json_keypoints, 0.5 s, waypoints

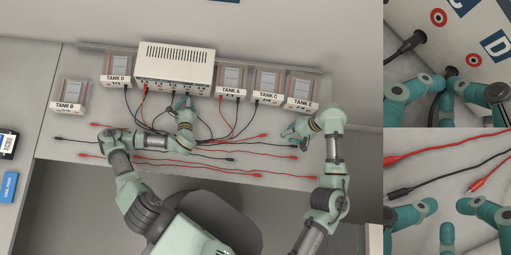R 590 -35 86, -24 24 -94, 28 95 17, 25, tips 0 -21 147, 17 10 146, -18 11 147. L 485 397 40, 75 51 -41, 46 4 89, 2, tips 0 7 145, 8 -6 145, -9 -6 145. Base. Camera 147 121 1242, 20 15 -97, 59 -81 0
{"right": {"points": [619.4, -63.5, 199.0, 584.1, -56.2, 82.4, 596.6, -13.6, 89.9], "thumb": [0.0, -20.5, 146.7], "index": [17.4, 9.9, 146.1], "middle": [-18.3, 10.7, 147.0]}, "left": {"points": [394.8, 335.3, 89.5, 490.3, 397.4, 50.2, 480.1, 396.6, 30.4], "thumb": [0.0, 6.8, 144.5], "index": [8.5, -5.5, 145.1], "middle": [-8.7, -6.0, 145.2]}, "base": [0.0, 0.0, 0.000]}

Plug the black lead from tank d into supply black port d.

{"right": {"points": [619.7, -63.9, 199.0, 586.2, -56.4, 81.8, 597.4, -13.0, 90.2], "thumb": [0.0, -21.0, 146.8], "index": [18.2, 10.4, 146.1], "middle": [-18.1, 10.7, 147.0]}, "left": {"points": [384.1, 328.7, 100.4, 485.8, 389.4, 70.3, 464.9, 387.8, 30.4], "thumb": [0.0, 20.7, 146.8], "index": [17.7, -10.4, 146.6], "middle": [-18.7, -10.8, 146.7]}}
